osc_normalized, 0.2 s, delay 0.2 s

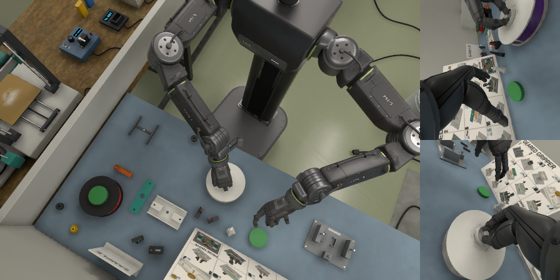R 525 157 65, -2 5 -100, 65 76 2, 5, tips 13 29 104, 21 47 106, 5 45 105, -9 36 47, -18 35 43. L 550 352 117, 46 38 -80, -63 78 0, 81, tips 13 11 103, 20 -89 104, 6 -90 105, -8 -33 56, -18 -33 50. Base. Camera 691 207 1027, -25 -18 -95, -61 79 1

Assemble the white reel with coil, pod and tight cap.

[0.000, 0.000, 0.000, 0.000, 0.000, 0.000, 0.89, -0.006, -0.044, 0.013, 0.006, 0.037, 0.013, 0.000, 0.023, 0.007, 0.000, 0.000, 0.000, 0.000, 0.000, 0.000, 0.000, 0.000, 0.000, 0.000, 0.000, 0.000, -1.00, 0.000, 0.000, 0.000, 0.000, 0.006, 0.006, 0.000, 0.000, 0.000, 0.000, 0.000, 0.000, 0.000, 0.000, 0.000, 0.000, 0.000, 0.000]
